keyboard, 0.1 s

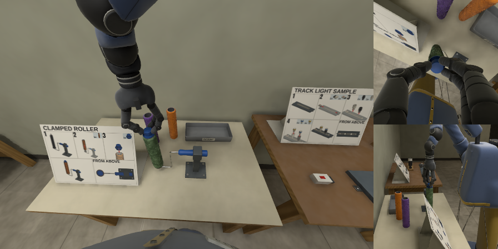R -152 335 326, 0 100 0, 92 0 39, 17, tips 0 -20 175, 15 16 175, -15 23 177. Camera 1387, 0 69 72, 100 0 0

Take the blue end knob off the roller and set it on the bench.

> a1 q10 x15
